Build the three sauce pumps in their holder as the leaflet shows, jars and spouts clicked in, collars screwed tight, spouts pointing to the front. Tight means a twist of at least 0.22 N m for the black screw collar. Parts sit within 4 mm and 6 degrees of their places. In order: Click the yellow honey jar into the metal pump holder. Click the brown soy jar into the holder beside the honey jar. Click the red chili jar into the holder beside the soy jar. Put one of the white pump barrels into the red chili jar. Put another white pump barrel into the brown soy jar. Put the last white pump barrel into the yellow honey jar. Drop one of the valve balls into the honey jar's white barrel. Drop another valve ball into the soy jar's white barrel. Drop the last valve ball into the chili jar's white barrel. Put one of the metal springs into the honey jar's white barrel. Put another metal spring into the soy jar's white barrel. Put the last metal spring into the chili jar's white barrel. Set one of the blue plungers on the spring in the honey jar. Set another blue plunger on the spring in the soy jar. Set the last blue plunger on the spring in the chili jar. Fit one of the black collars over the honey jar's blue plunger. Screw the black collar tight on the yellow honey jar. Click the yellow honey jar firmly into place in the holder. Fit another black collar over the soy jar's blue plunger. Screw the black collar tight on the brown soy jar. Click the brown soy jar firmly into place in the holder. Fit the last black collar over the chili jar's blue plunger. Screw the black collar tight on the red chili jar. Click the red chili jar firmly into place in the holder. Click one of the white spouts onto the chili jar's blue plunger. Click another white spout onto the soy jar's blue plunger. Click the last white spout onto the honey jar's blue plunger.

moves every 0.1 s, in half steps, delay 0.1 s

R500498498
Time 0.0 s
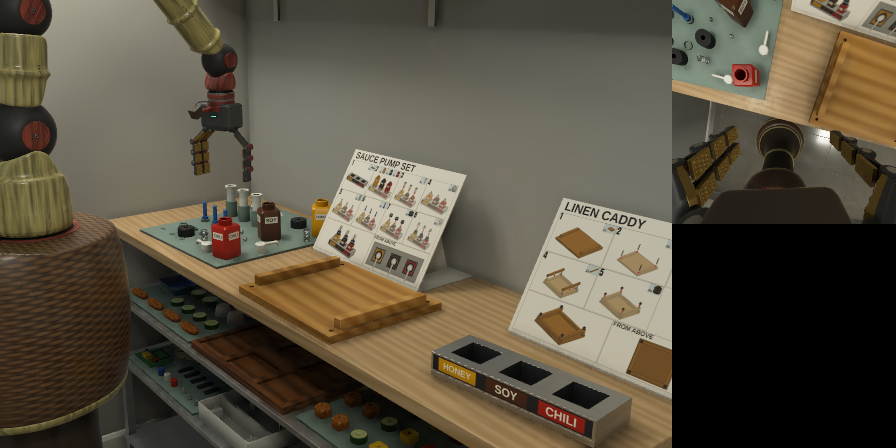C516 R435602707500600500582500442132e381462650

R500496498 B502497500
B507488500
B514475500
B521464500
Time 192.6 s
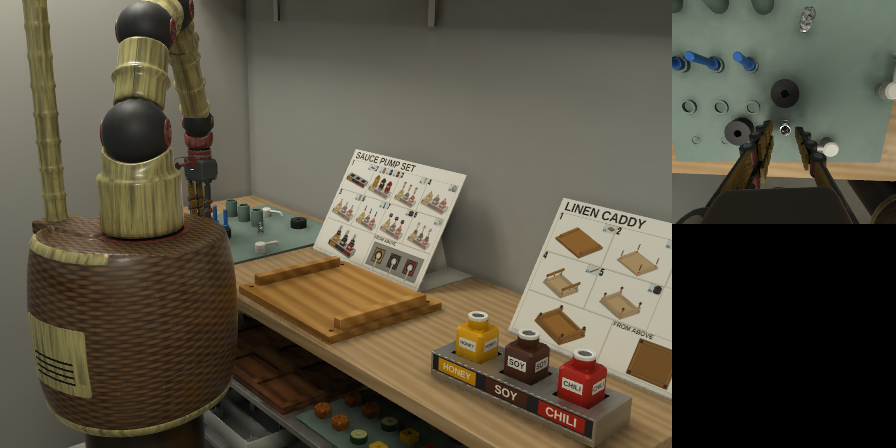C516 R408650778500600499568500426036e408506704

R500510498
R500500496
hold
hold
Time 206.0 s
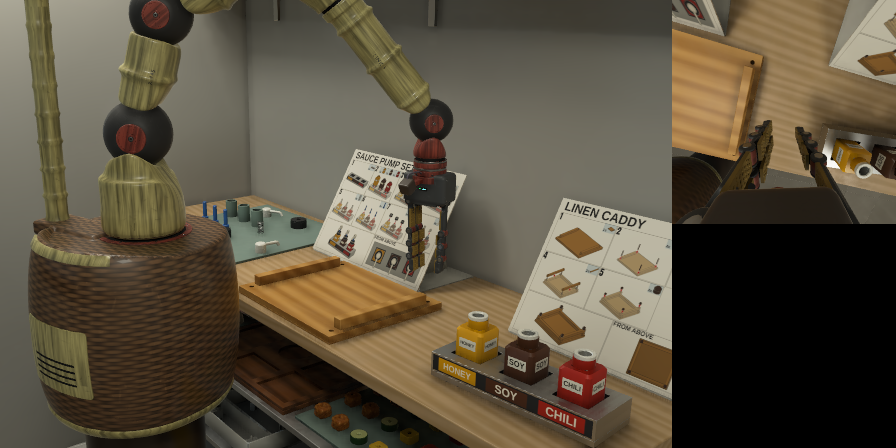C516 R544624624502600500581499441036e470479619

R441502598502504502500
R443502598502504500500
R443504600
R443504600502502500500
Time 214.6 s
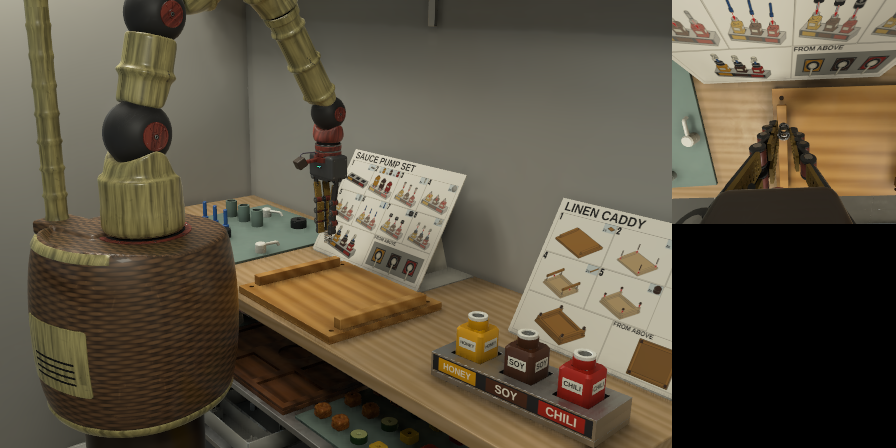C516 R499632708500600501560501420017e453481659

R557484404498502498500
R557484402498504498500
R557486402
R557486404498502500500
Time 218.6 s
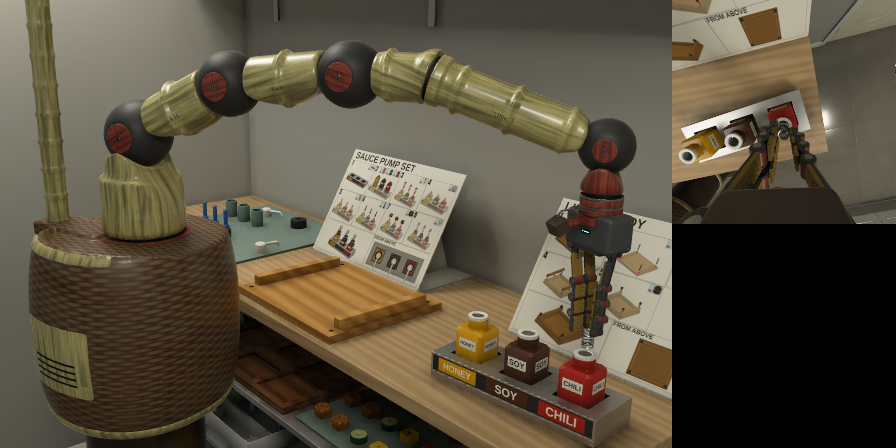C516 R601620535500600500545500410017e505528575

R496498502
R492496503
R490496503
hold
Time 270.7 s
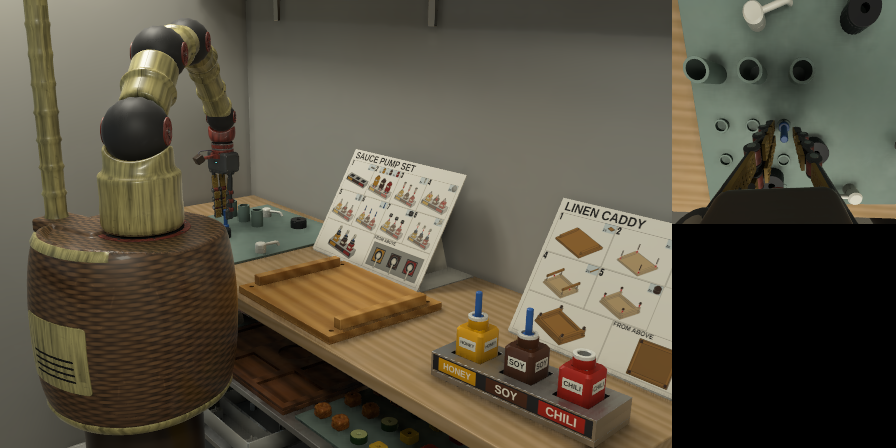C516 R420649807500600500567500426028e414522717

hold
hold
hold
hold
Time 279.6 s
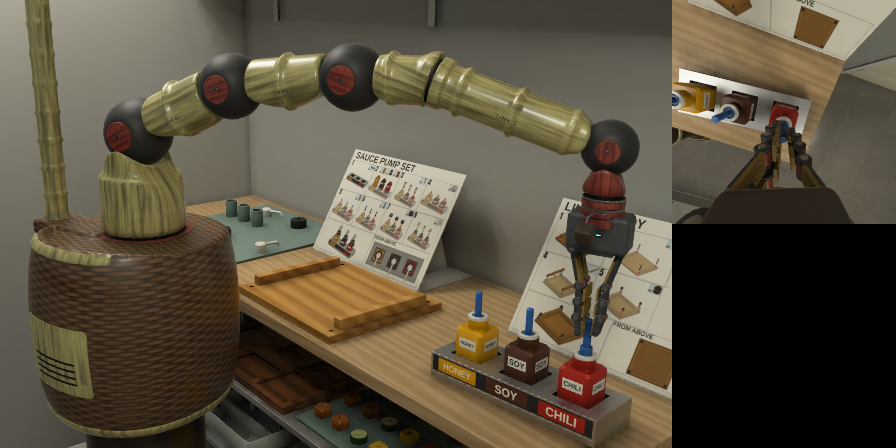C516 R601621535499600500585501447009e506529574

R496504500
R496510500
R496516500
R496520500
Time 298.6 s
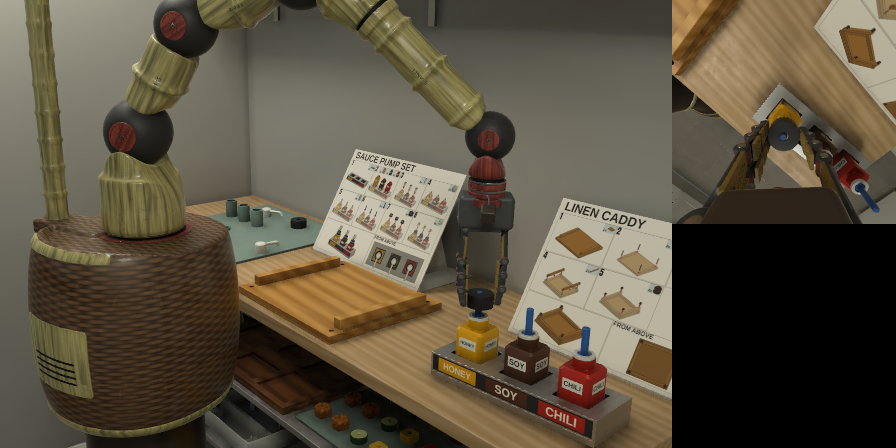C516 R565623574500600500600500492046e485490595

R496498500500494498500
R498502500500494498500
R498508500500494500500
R498516500500494500500
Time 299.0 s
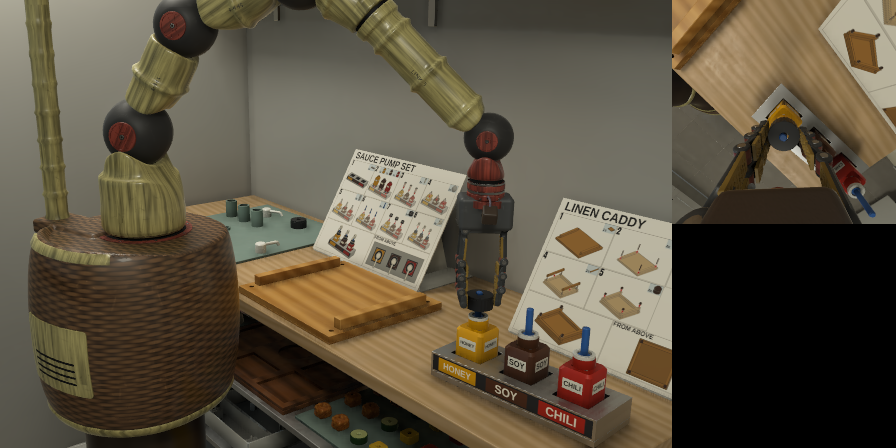C516 R565624574500600500600500497046e485490595

R498516500500484500500
R496508500500470500500
R496502500500464500500
R496500500500462498500
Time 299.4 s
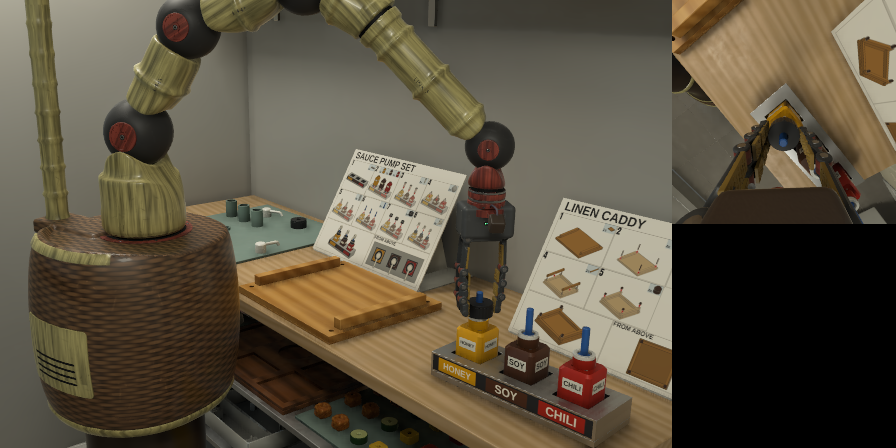C516 R565627574499600500599501515046e486492595

R498502500500462498500
R498502498500462500500
R498502500500464500500
R498502500502464500500
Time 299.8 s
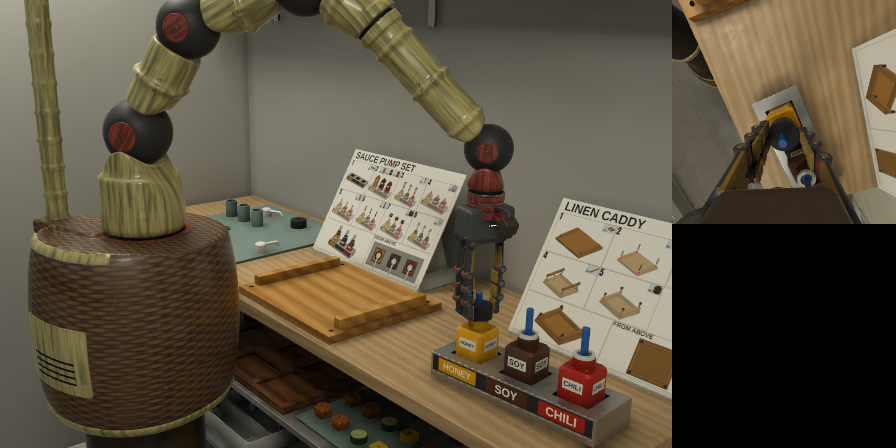C516 R565629574500600500591500542046e487493595

R496500500500462500500
R496500500500462500500
R496500500500462500500
R498502500500464500500
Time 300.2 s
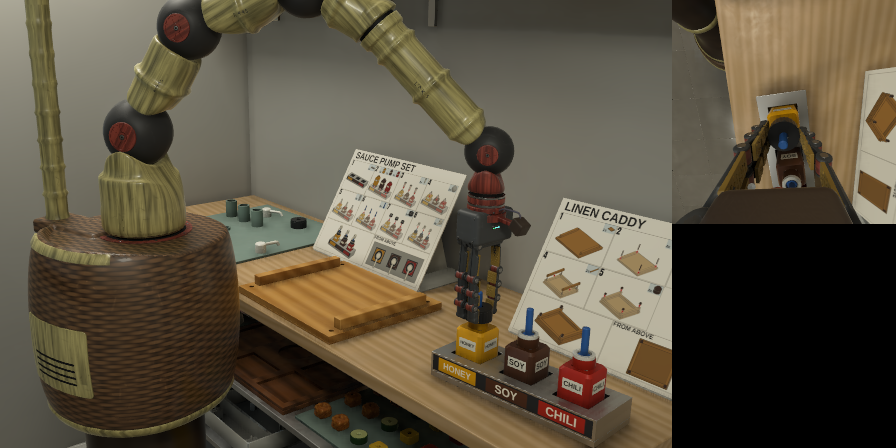C516 R565630575500600500576500565046e487493595

R498500500500464500500
R496500500500466500500
R496500500500478498500
hold
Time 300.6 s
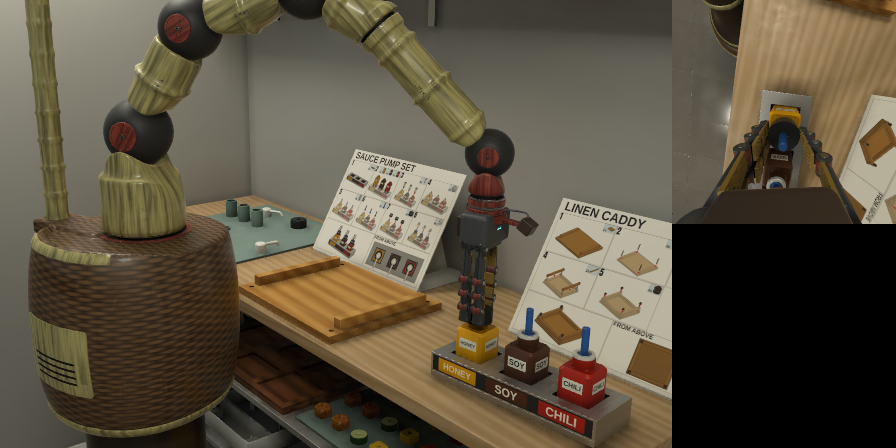C516 R565630575500600500560500580046e487493595

R496500498500496500500
hold
hold
R496500498500538500500
R496500498500580500500
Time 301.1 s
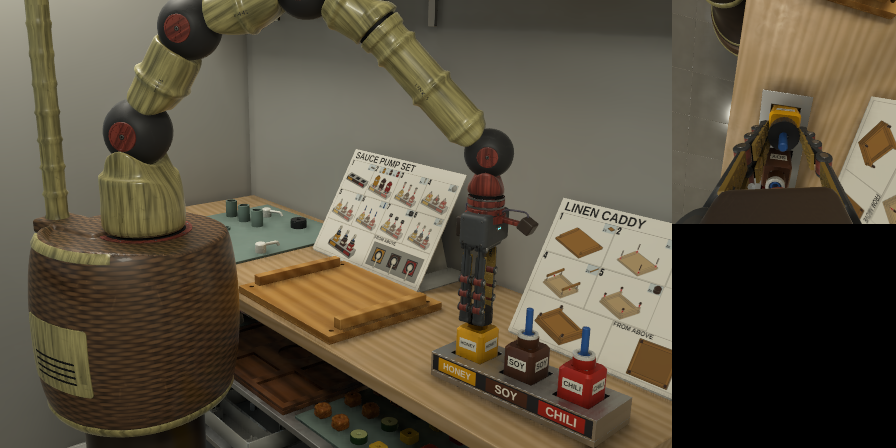C516 R565630575500600500562500579046e487494595

R496500500500600500500
R496500500500602500500
R496500500500604500500
R496500500500606500500
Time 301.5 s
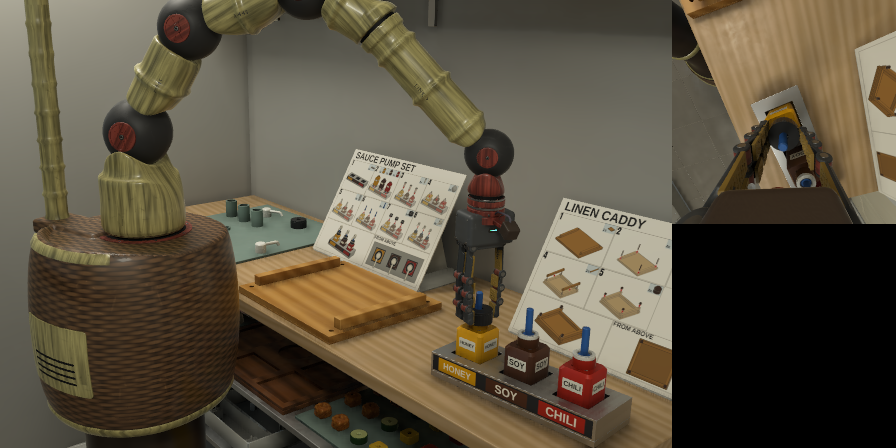C516 R565630574500600500598500520046e487494594

R496500500500604500500
R496500500500604500500
R496500500500604500500
R496500500500604500500
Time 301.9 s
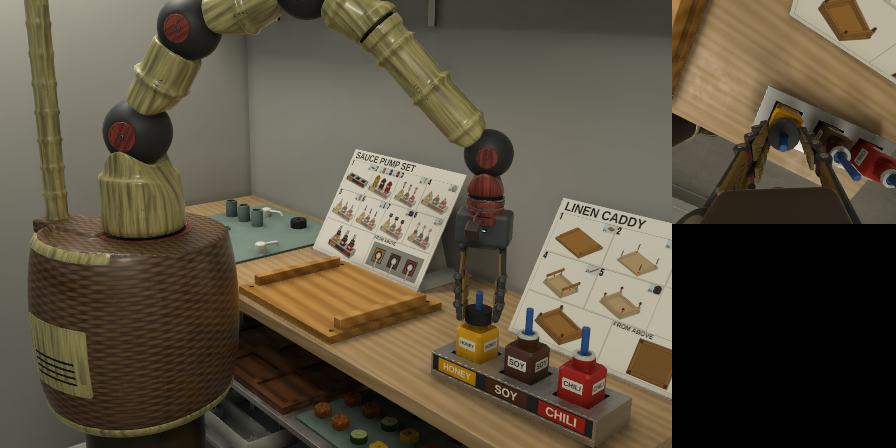C516 R565631574500600500585500447046e487494594

R498500500498604500500
R498500500498604500500
R498500500500604500500
R496500500500606500500
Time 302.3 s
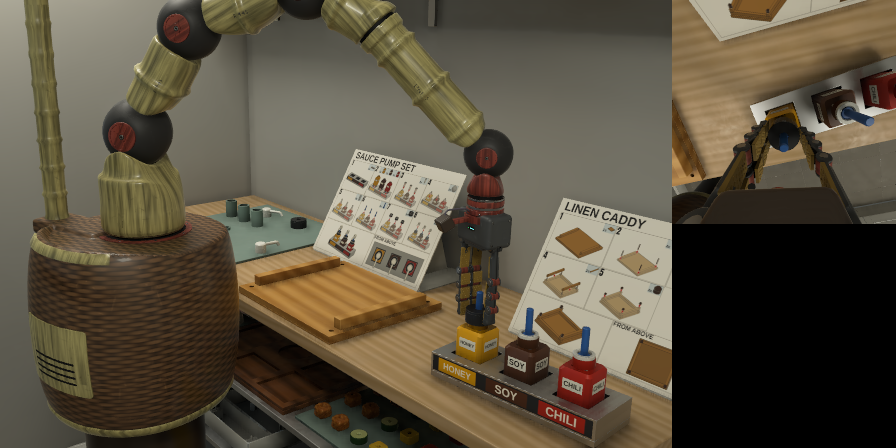C516 R565631575500600500526500403046e487494595

R496500500500606500500
R496500500498604500500
R498500500498604500500
R498500500500604500500
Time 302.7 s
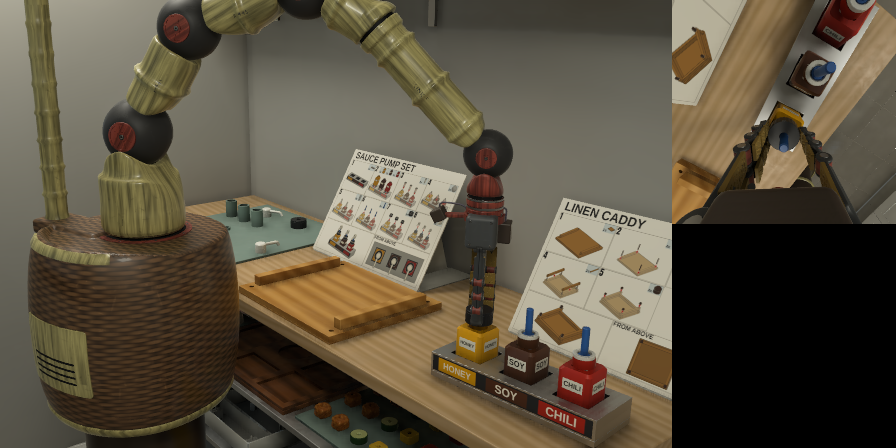C516 R565631575500600500453500412046e487494595

R498500500500604500500
R496500500500604500500
R496500500500604500500
R496500500500604500500
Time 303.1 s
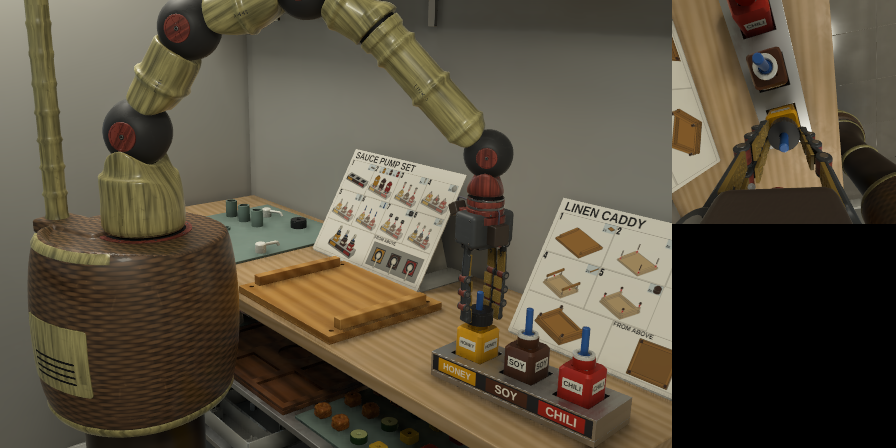C516 R565631575500600500405500468046e487494595

R498500500500604500500
R498500500500604500500
R498500500500604500500
R498500500500598500500
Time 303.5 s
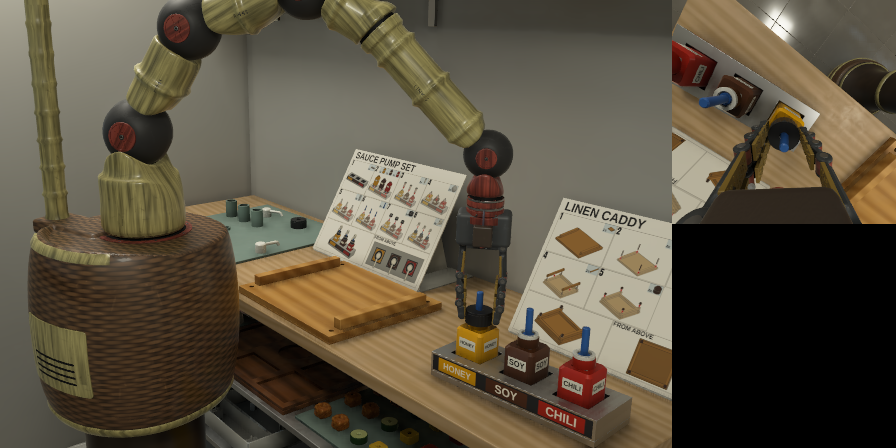C516 R565631575500600500409500541046e487494595

R496500500500564500500
hold
hold
hold
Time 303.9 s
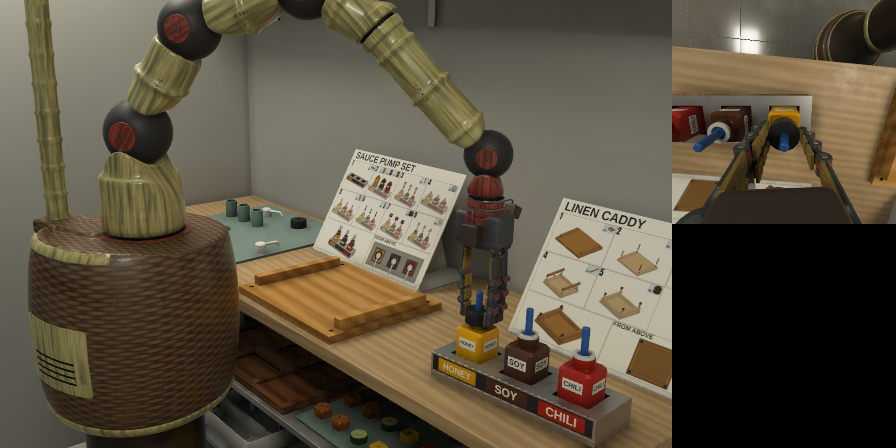C516 R565631575500600500430500571046e487494595

R496500500500500500510
R496500500500500500509
hold
hold
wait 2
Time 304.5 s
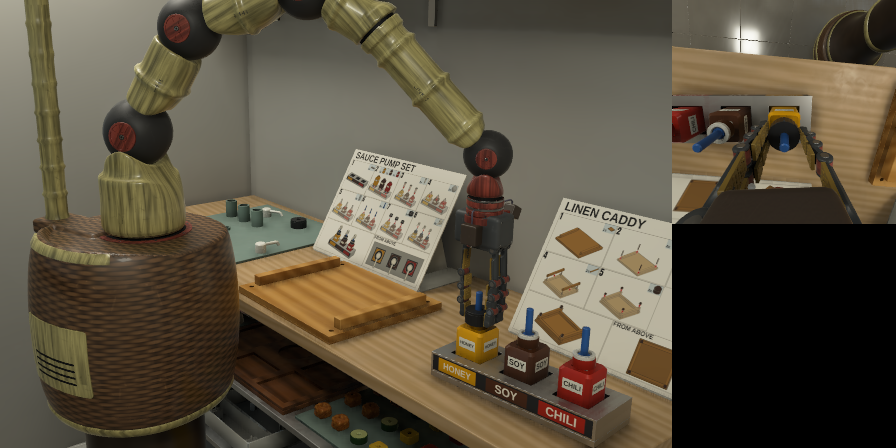C516 R565631575500600500430500571053e488494595

hold
hold
R498496500500478500500
R498496498500438500500
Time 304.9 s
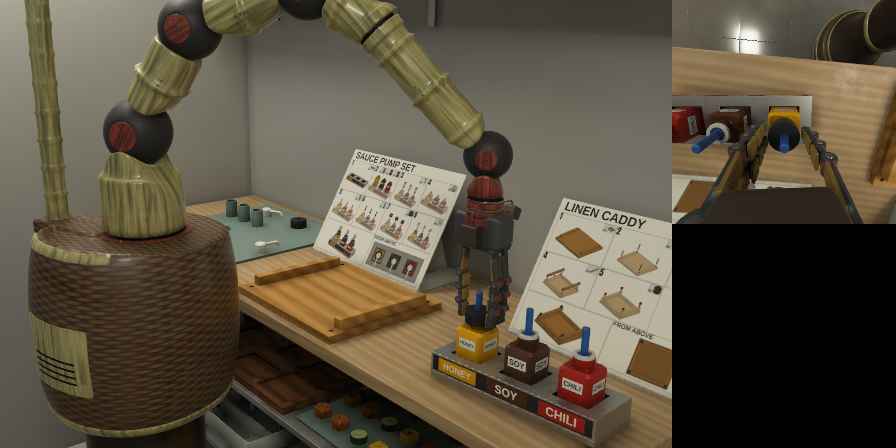C516 R565631575500600500426500567055e488494595

R496496498500410500500
R496496498500400500500
R496496500500398500500
R498496500500398500500
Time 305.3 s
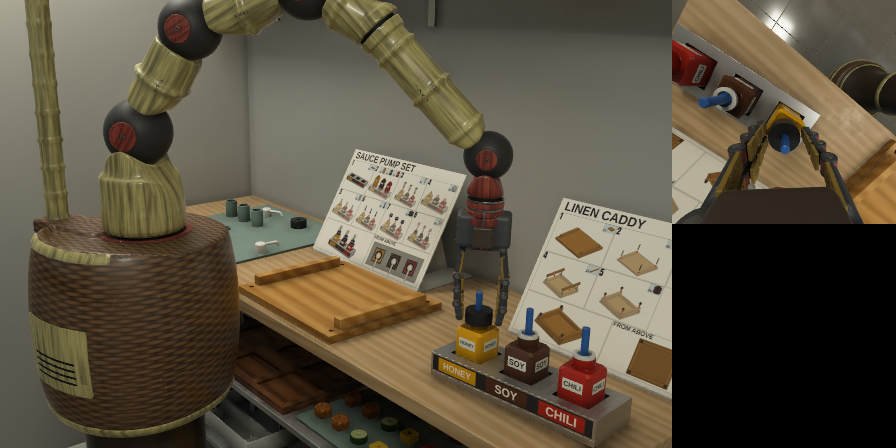C516 R565631575500600500400500504055e487494595

R496496500500398500500
R496496500502398500500
R496496500502398500500
R498496498500398500500
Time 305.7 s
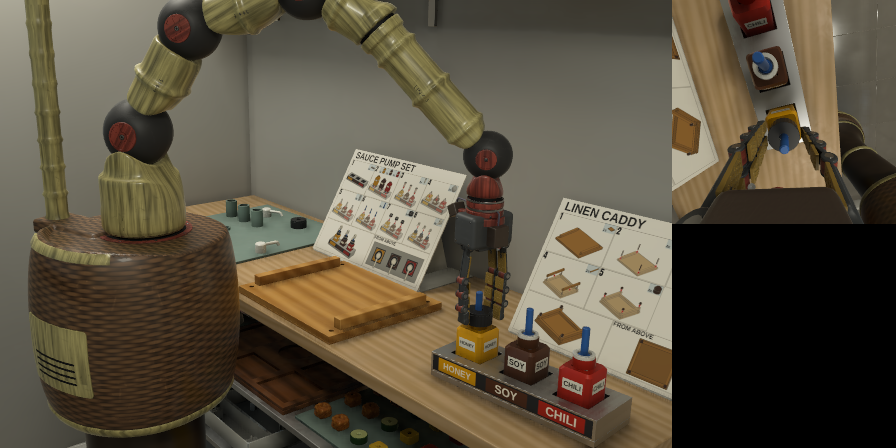C516 R565631575500600500425500434055e487494594

R498496500500398500500
R498496500500398500500
R498496500500398500500
R498496500500398500500
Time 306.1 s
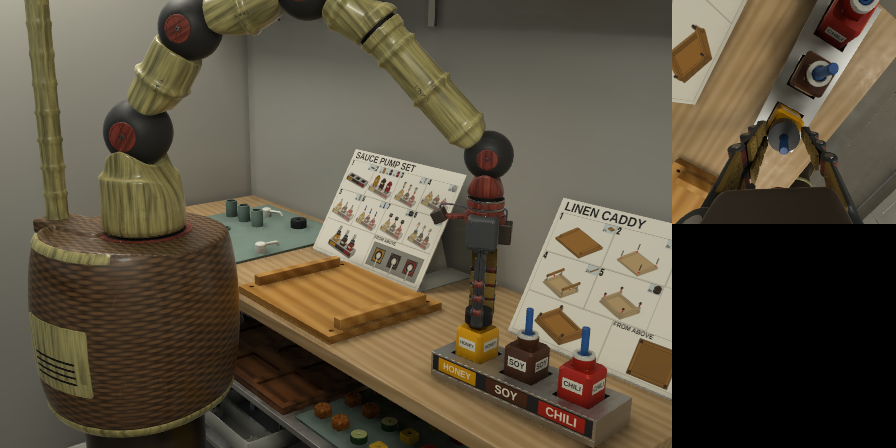C516 R565631575500600500490500401055e488494595

R496498500500398500500
R496498500500398498500
R496496500502398500500
R498494500502398500500
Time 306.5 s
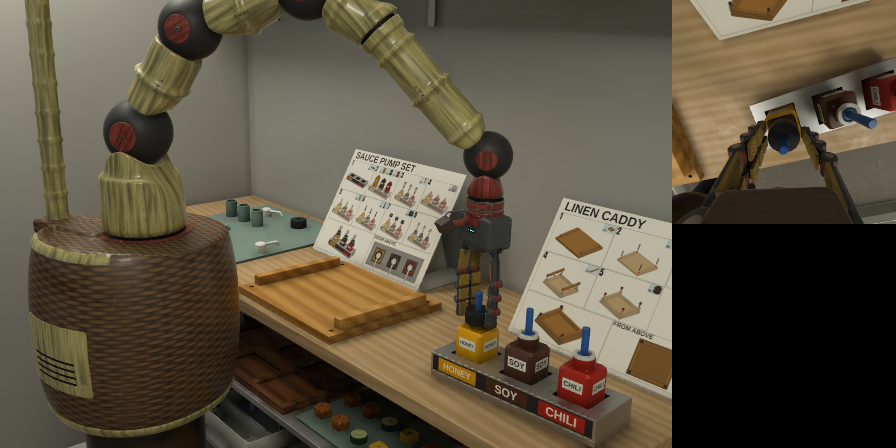C516 R565631575500600500560500420055e488494595

R498496498500398500500
R496498500500398498500
R496498500500398498500
R498496500500398500500
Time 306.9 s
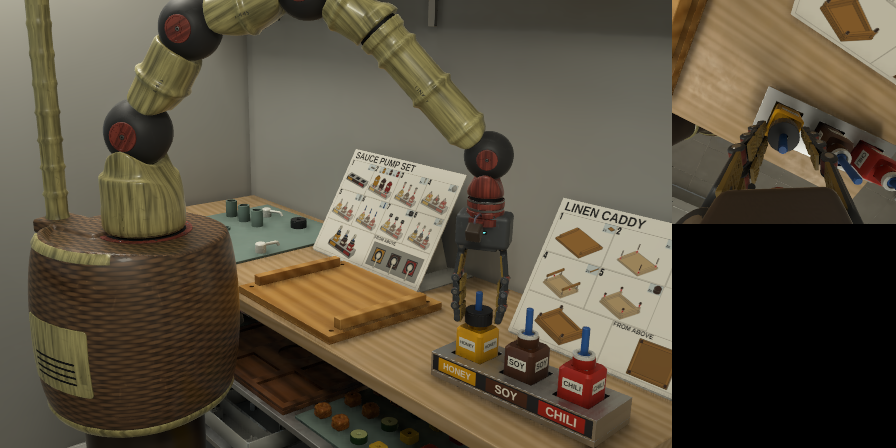C516 R565631575500600500599500483055e487494594

R498494500500398500500
R498496500500398500500
R496496500500398500500
R496496500500398500500
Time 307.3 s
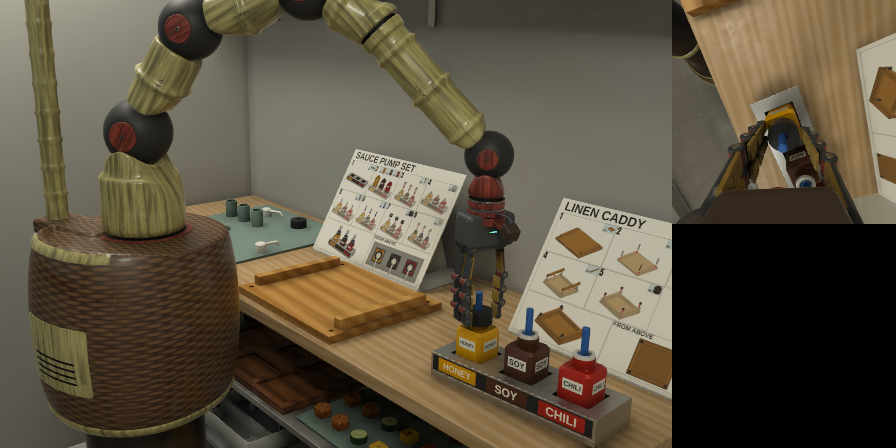C516 R565631575500600500584501555055e488494595

R496496500502420500500
R496496500502460500500
hold
R498496500
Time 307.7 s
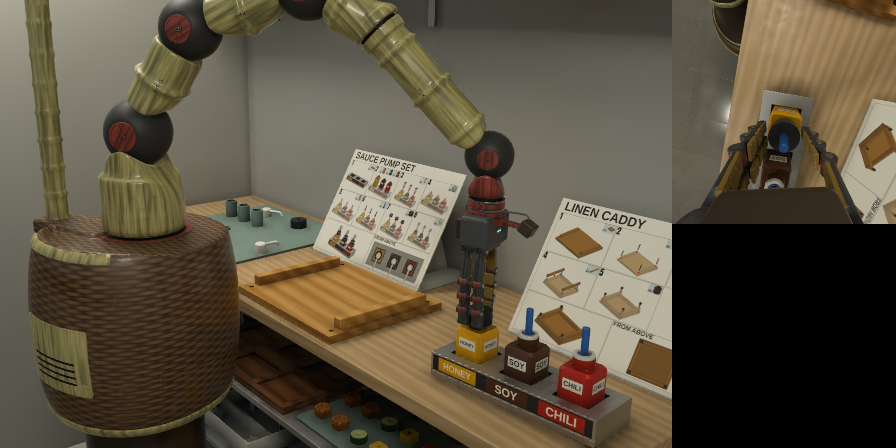C516 R565631575499600500558500581055e488494594

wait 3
R496496500
hold
Re510496499
R496496500
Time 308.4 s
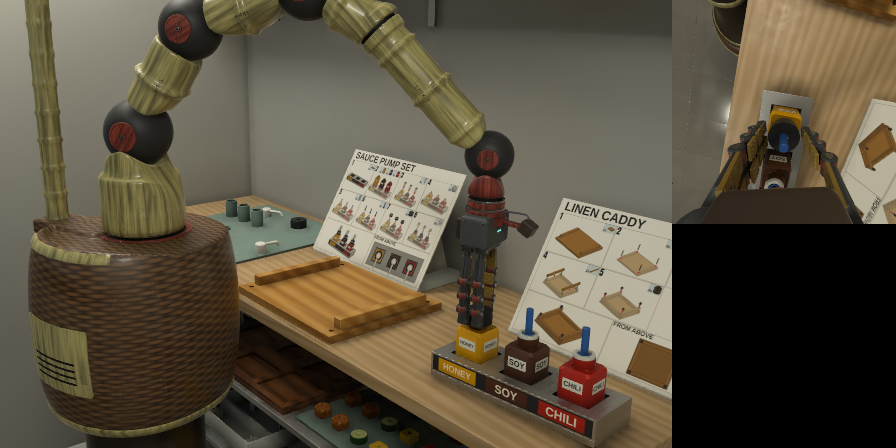C516 R565631575499600500559500581055e488494594

hold
R496496500500500498490
hold
hold
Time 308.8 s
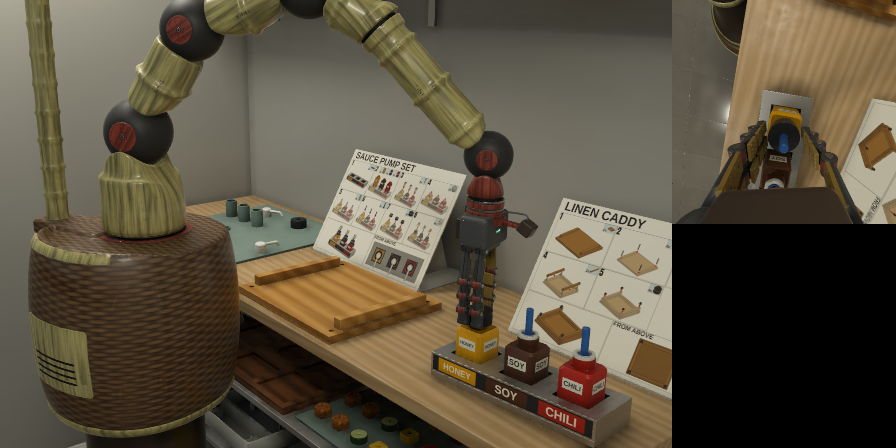C516 R565631575500600500559500581055e488493594

hold
hold
hold
R498496500500506500500
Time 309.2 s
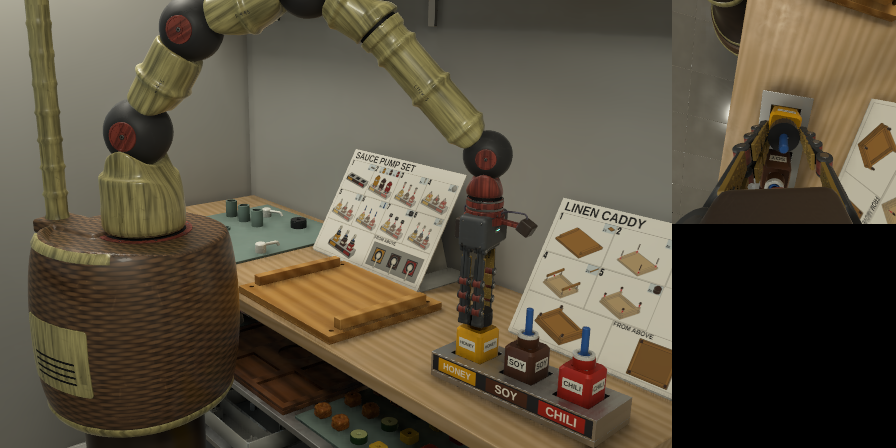C516 R565631575500600500559500581047e488493594

R498496500500540500500
R496496500500578500500
R496496498498598500500
R496496498498602500500
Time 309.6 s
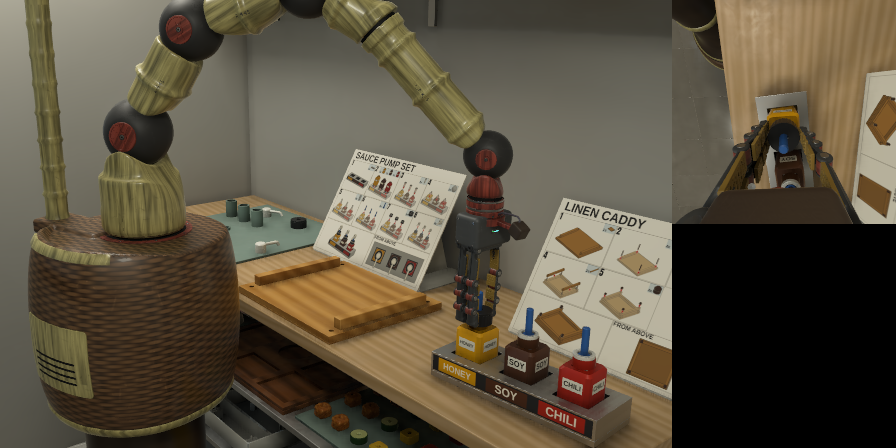C516 R565631575500600500589500545047e488493594

R496498500500604500500
R496498500500604500500
R496498500500602502500
R496498500500602502500
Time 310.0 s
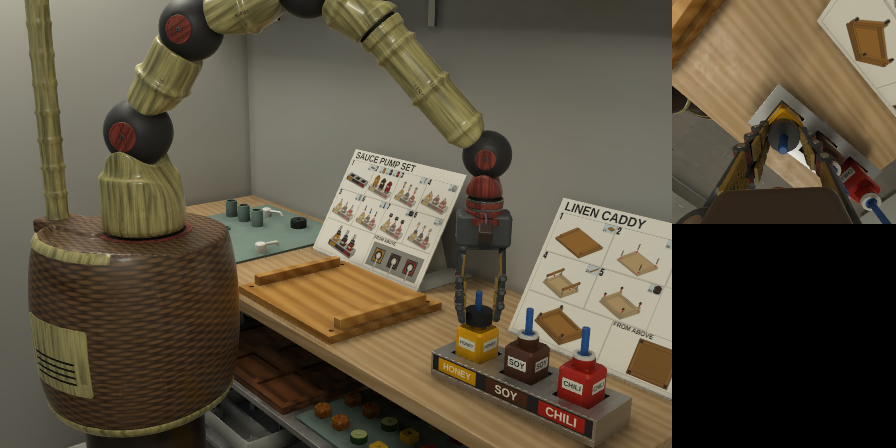C516 R565631575500600500596500472047e488493595

R496498500500602500500
R496498500500602500500
R496498500500602500500
R496498500500602500500
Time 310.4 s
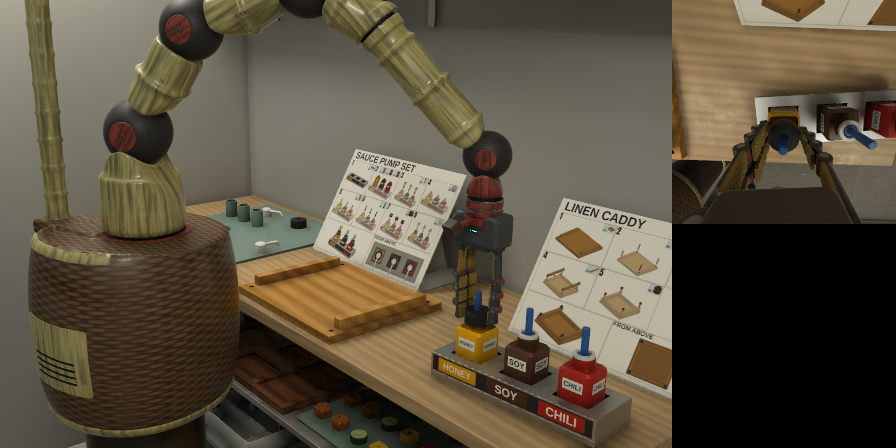C516 R565631575500600500551500414047e488493595

R496498500500602500500
R496498500500604500500
R496498500500604500500
R496498500500602500500
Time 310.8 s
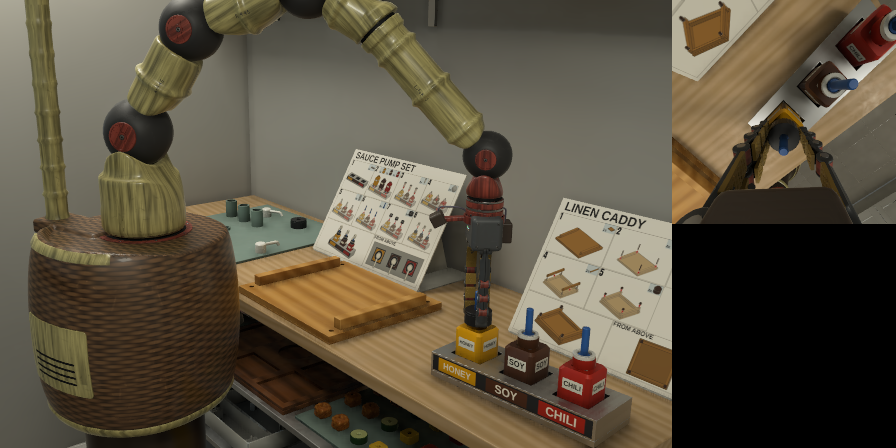C516 R565631575500600500478500402047e488493595

R496498500500602500500
R496498500500602500500
R496498500500602500500
R496498500500602500500
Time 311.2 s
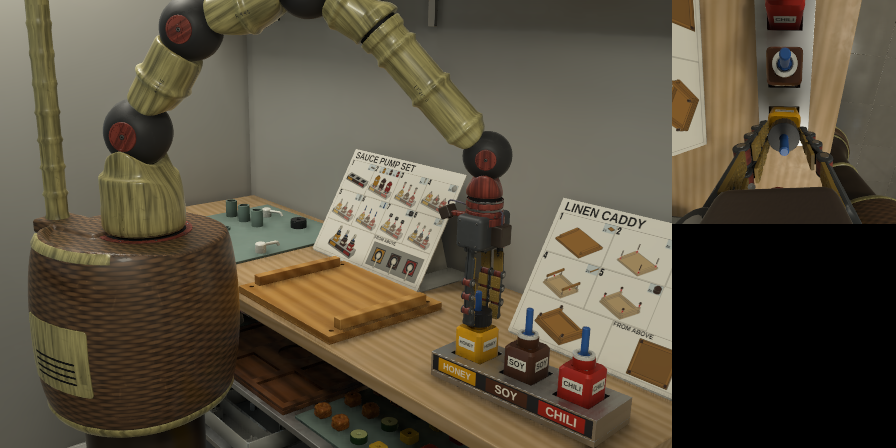C516 R565632575500600500418500443047e488493595

R496498500500602500500
R496498500500602500500
R496498500500602502500
R496498500500602502500
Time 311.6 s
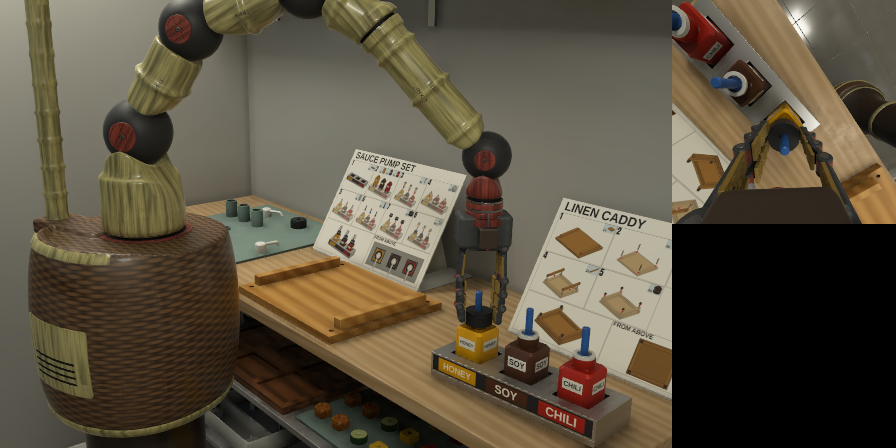C516 R565632575500600500401500515047e488493594

R496496500500602500500
R496496500500596500500
R498496500500562500500
hold
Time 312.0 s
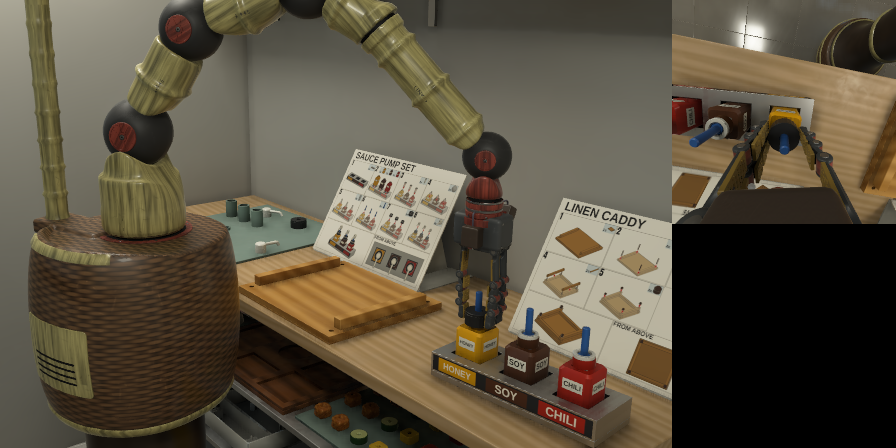C516 R565632575500600500429500571047e488493594

hold
hold
R498496500500500500508
hold
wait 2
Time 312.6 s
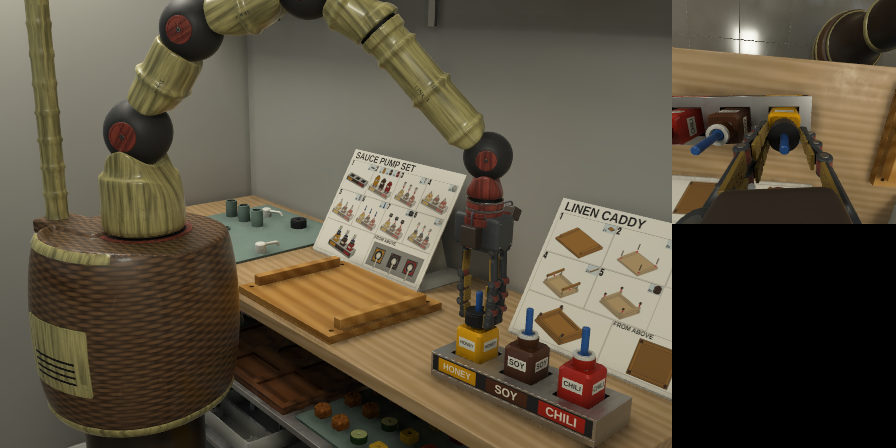C516 R565632575500600500430500572048e488494594

R496496500
hold
R496496500500478500500
R496496500500438500500
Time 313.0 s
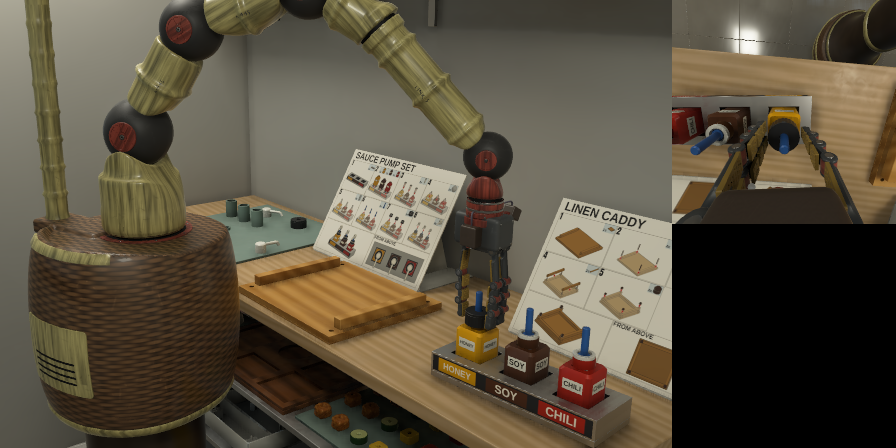C516 R565632575500600500429500571055e488494594

R498496500500408500500
R498496500500398500500
R496498500500398500500
R496498500500398500500
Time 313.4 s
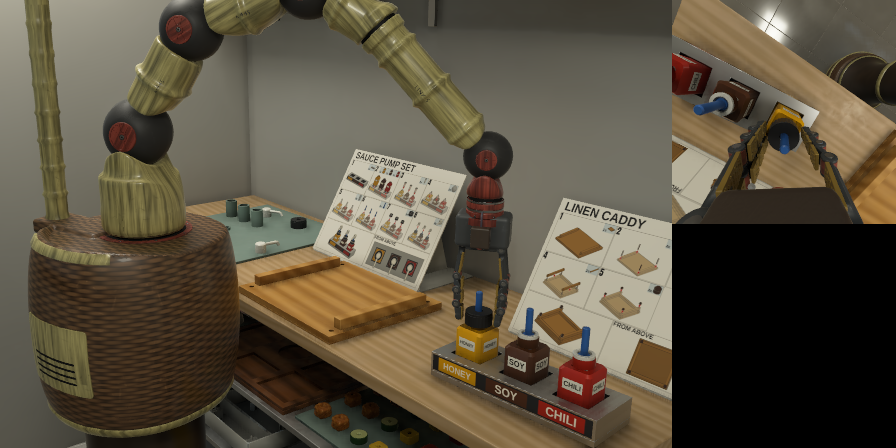C516 R565632575500600500401500513055e488494595

R496496500500398500500
R498496500502398500500
R498496498502398500500
R498496498500398500500
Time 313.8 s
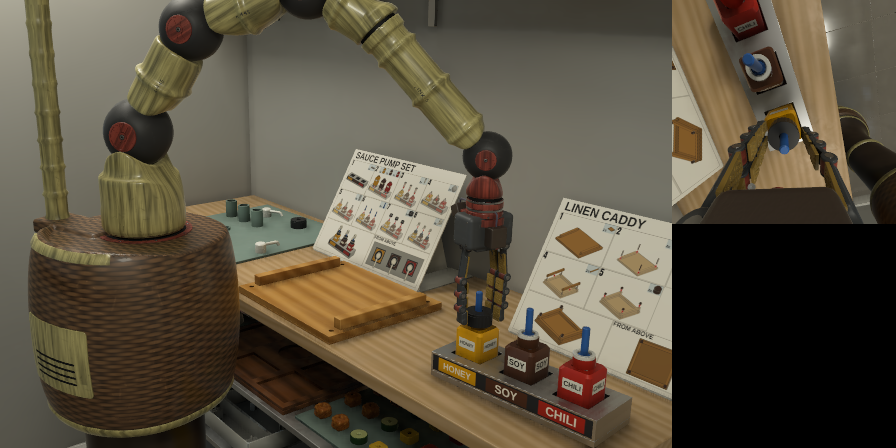C516 R565632575500600500419500442055e488494594

R496496500500398500500
R496496500500398500500
R496496500500398500500
R498496500500398498500
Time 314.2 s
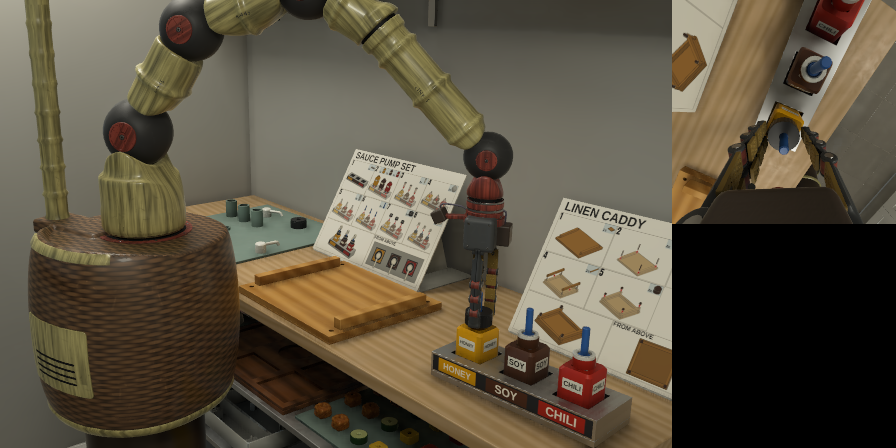C516 R565632575500600500481500402055e488494595

R498496500502398500500
R496496500500398500500
R496498500500398500500
R498496500500398500500
